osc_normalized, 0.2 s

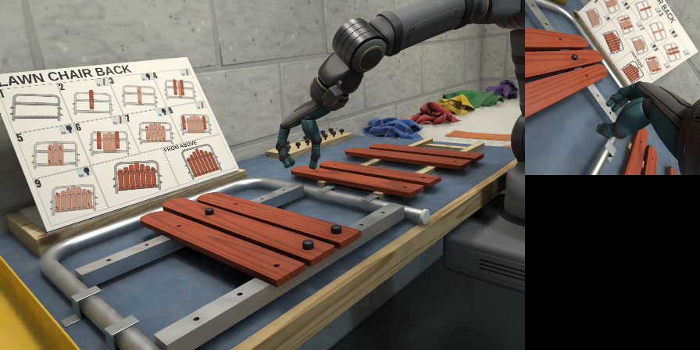R 331 399 102, 3 0 -100, 98 22 2, 34, tips 13 16 105, 20 62 105, 5 62 105. Base. Camera -168 924 289, 73 -63 -27, -67 -73 -10

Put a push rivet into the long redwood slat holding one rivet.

[0.225, -0.179, 0.002, 0.006, -0.012, -0.011, 0.17, 0.000, 0.000, 0.000, 0.000, 0.000, 0.000, 0.000, 0.000, 0.000, 0.000, 0.000, 0.000]
